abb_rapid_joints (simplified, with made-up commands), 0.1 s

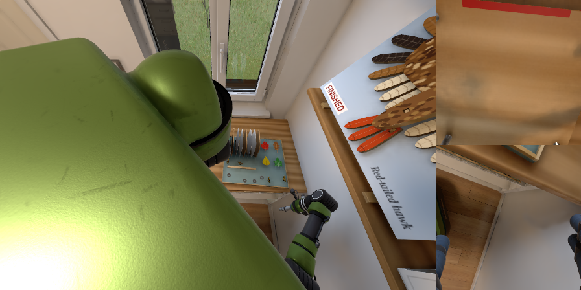R joints -23 16 70 17 -106 23, 511 3 829, 26 14 -96, 97 -4 25, 126, tips 0 -75 146, 12 74 147, -12 74 147. L joints 91 26 52 -39 -65 -104, 11 781 826, 1 -1 -100, -90 44 -1, 126, tips 0 103 127, 12 -98 131, -12 -100 130. Torso joints 732. Base. Head 64 59. Camera 62 64 1722, 22 46 -86, 90 -43 0
T_ROB_R: MoveAbsJ [-23.1,16.2,69.6,17.4,-105.7,23.2], v10, fine, tool0;
T_ROB_R: g_MoveTo 126.1;
T_ROB_R: Set_thumb [0.0,-74.9,145.6];
T_ROB_R: Set_index [11.5,73.7,146.7];
T_ROB_R: Set_middle [-11.5,73.7,146.7];
T_ROB_L: MoveAbsJ [90.9,26.5,52.3,-38.9,-64.5,-104.2], v10, fine, tool0;
T_ROB_L: g_MoveTo 126.1;
T_ROB_L: Set_thumb [0.0,102.8,126.8];
T_ROB_L: Set_index [11.5,-98.4,131.1];
T_ROB_L: Set_middle [-11.5,-100.4,129.8];
Set_torso [731.5];
Set_base [0.0,0.0,0.0];
Set_head [64.4,59.1];

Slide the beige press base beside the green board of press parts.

T_ROB_R: Set_index [11.5,73.6,146.8];
T_ROB_R: Set_middle [-11.5,73.6,146.8];
T_ROB_L: MoveAbsJ [90.9,27.8,47.0,-40.5,-61.3,-101.2], v300, fine, tool0;
T_ROB_L: Set_thumb [0.0,103.1,126.5];
T_ROB_L: Set_index [11.5,-101.9,128.0];
T_ROB_L: Set_middle [-11.5,-101.4,129.1];
Set_base [-0.1,0.2,0.0];
